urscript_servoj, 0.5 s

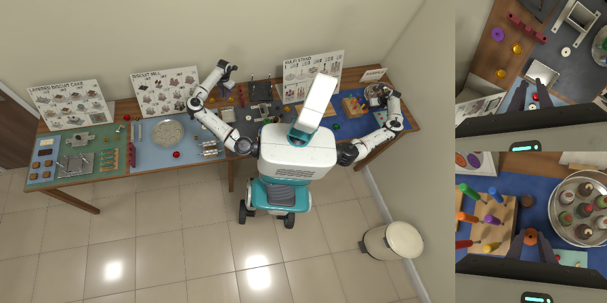R joints 82 59 -95 44 -72 59 -33, 595 -578 830, 37 8 -93, 22 -98 0, 34. L joints 112 58 -110 86 -78 90 -10, 498 380 963, 0 0 -100, -59 -81 0, 26. Torso joints 330. Base. Camera -494 247 2175, 45 6 -89, 10 -100 -2
servoj([1.4298, 1.0364, -1.6658, 0.7637, -1.2562, 1.0379, -0.5739]) # right
rq_move(188) # right
servoj([1.9555, 1.0125, -1.9127, 1.4970, -1.3678, 1.5728, -0.1756]) # left
rq_move(204) # left
set_torso([0.330])
set_base([0.000, 0.000, 0.0000])

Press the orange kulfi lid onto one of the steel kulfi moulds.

servoj([1.4222, 1.0355, -1.6644, 0.7613, -1.2528, 1.0309, -0.5775]) # right
rq_move(255) # right
set_base([0.000, 0.000, 0.0002])
